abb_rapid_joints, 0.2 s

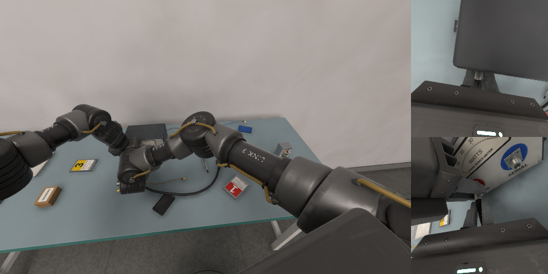R joints 80 -14 -115 69 -51 -59 18, 650 98 52, 86 6 -51, -24 -83 -50, 11. L joints 85 9 -99 55 -63 1 -58, 687 90 53, 21 -21 -96, -26 -95 15, 19. Torso joints 766. Base. Head -22 43. Camera 126 -30 618, 68 -27 -68, -37 -93 0
T_ROB_R: MoveAbsJ [80.4,-13.6,-114.7,69.5,-50.5,-59.2,17.5], vmax, fine, tool0;
T_ROB_R: g_MoveTo 11.2;
T_ROB_L: MoveAbsJ [85.3,9.3,-98.5,55.1,-62.7,1.3,-57.5], vmax, fine, tool0;
T_ROB_L: g_MoveTo 18.9;
Set_torso [766.3];
Set_base [0.0,0.0,0.0];
Set_head [-21.9,43.0];

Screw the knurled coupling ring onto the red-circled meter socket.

T_ROB_R: MoveAbsJ [80.4,-13.6,-114.9,69.1,-50.2,-59.1,17.4], vmax, fine, tool0;
T_ROB_R: g_MoveTo 0.0;
T_ROB_L: MoveAbsJ [87.6,0.5,-105.2,51.6,-69.3,-7.1,-53.9], vmax, fine, tool0;
T_ROB_L: g_MoveTo 9.0;
